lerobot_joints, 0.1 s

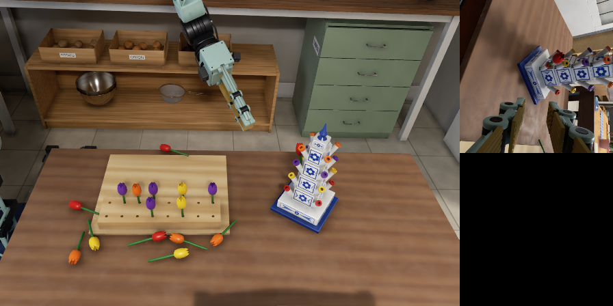R joints -15 62 100 -94 56 -95, 932 -50 153, 43 -74 -52, 2 -57 82, 34. Torso joints 268. Base. Camera 792 -1002 870, 8 74 -66, 100 -6 5
{"j1.pos": -14.8, "j2.pos": 62.0, "j3.pos": 100.2, "j4.pos": -94.2, "j5.pos": 55.8, "j6.pos": -95.2, "grip.pos": 19, "t1.pos": 268.3, "forward.pos": 0.0, "left.pos": 0.0, "turn_left.pos": 0.0}

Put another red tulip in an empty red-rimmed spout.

{"j1.pos": -15.3, "j2.pos": 60.9, "j3.pos": 106.7, "j4.pos": -101.3, "j5.pos": 55.6, "j6.pos": -106.8, "grip.pos": 19, "t1.pos": 268.3, "forward.pos": 0.1, "left.pos": 0.0, "turn_left.pos": 0.0}
